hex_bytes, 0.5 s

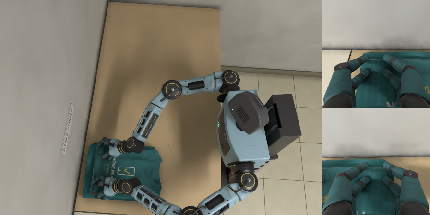R -278 1574 425, -81 59 6, 7 0 100, 29, tips 19 -23 131, 19 22 131, -19 23 130, -19 -24 131. L -290 1574 240, -80 59 6, 7 0 100, 29, tips 19 23 131, 19 -23 131, -19 -23 132, -19 23 131. Base. Camera 1651, 1 92 38, 100 -1 0

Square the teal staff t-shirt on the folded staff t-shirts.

80C7FE80F800800800BB980080080080080080080080080080081180380F7FD81D800800800BBE8008008008008008008007F37FD800800800800800800
